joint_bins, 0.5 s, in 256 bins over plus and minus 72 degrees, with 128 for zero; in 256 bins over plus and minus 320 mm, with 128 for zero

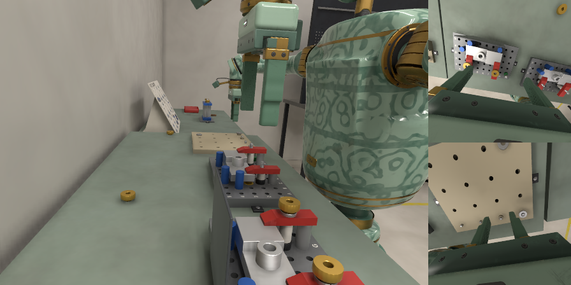R joints 106 94 -103 134 120 -105 73, 317 -390 89, 0 1 -100, 1 -100 -1, 41. L joints 119 69 -93 113 149 -127 90, 419 343 224, -1 -1 -100, 0 -100 1, 110. Torso joints 307. Base. Camera 514 703 269, -10 -96 -25, -99 9 6

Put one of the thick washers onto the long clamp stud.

130 150 118 125 117 134 102 96 128 128 128 128 128 128 128 255 128 128 128 128
